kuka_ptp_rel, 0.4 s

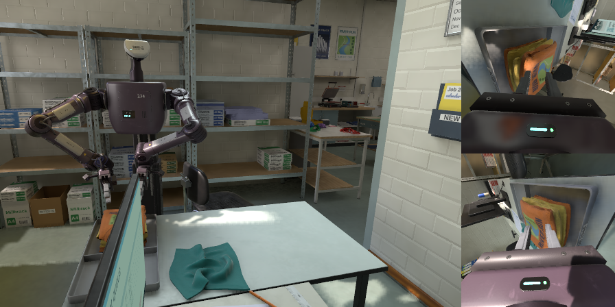R joints 68 38 -143 117 60 -55 -23, 419 -86 141, 80 25 -55, -55 -8 -83, 30. L joints 65 19 -118 113 -64 -92 95, 400 49 142, 84 -2 -55, 55 8 83, 31. Torso joints 810. Base. Camera 1697 324 662, -96 11 -24, 11 99 2

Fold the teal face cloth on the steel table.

R: PTP_REL {A1 4.72, A2 8.03, A3 7.69, A4 7.92, A5 -21.74, A6 -3.38, A7 11.12}
L: PTP_REL {A1 -1.53, A2 6.97, A3 10.70, A4 6.34, A5 -2.83, A6 5.33, A7 -7.83}
